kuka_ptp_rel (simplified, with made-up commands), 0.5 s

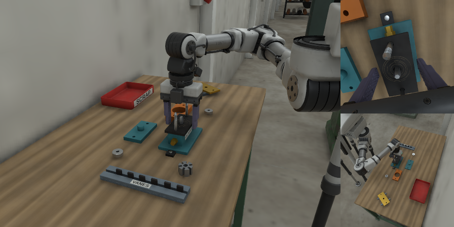R joints 69 95 -78 135 -78 95 -23, 571 -8 942, 0 0 -100, -100 0 0, 72. Torso joints 611. Base. Camera 321 667 1316, 35 -83 -43, -92 -38 -2

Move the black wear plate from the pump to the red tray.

PTP_REL {A1 0.01, A2 0.03, A3 -0.02, A4 -0.04, A5 0.07, A6 -0.03, A7 0.32}
GRIP(33.9)
